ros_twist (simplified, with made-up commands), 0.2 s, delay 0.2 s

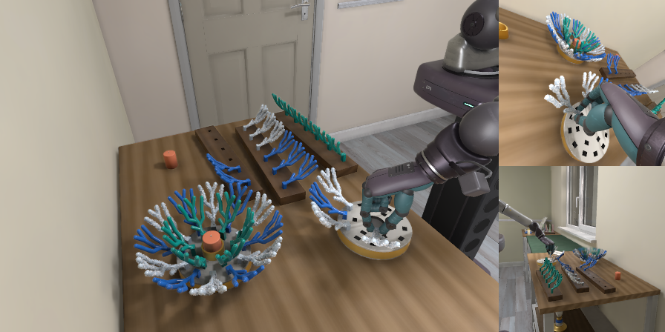R 470 212 72, 7 4 -100, 76 -65 3, 0, tips 15 37 124, 17 58 125, 7 45 63, -10 43 56, -22 42 51. Base. Camera 810 531 508, -25 -78 -57, -94 34 -6

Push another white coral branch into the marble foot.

twist: {linear: {x: -0.004, y: -0.001, z: -0.020}, angular: {x: 0.04, y: 0.00, z: 0.04}}
gripper: {position: 0.000}
thumb: {thumb_x: 0.000, thumb_y: 0.000, thumb_z: 0.000}
index: {index_x: 0.000, index_y: 0.000, index_z: 0.000}
middle: {middle_x: 0.000, middle_y: 0.000, middle_z: 0.000}
ring: {ring_x: 0.000, ring_y: 0.000, ring_z: 0.000}
little: {little_x: 0.000, little_y: 0.000, little_z: 0.000}
cmd_vel: {linear: {x: 0.000, y: 0.000}, angular: {z: 0.00}}
